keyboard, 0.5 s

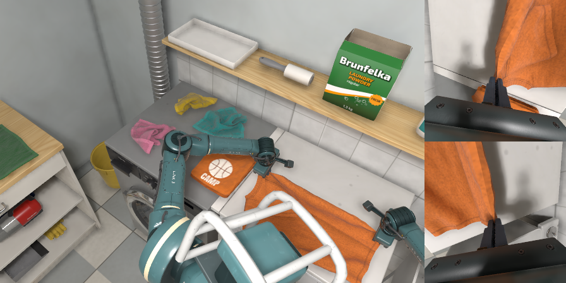R 579 1038 509, 19 95 25, 57 -31 76, 3. L 226 1040 772, 19 95 25, -57 31 -76, 4. Base. Camera 1998, 1 75 66, 100 -1 0

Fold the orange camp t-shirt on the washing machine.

R> d31 f46 w41 i1 l1 L> d31 f45 w41 i1 l1
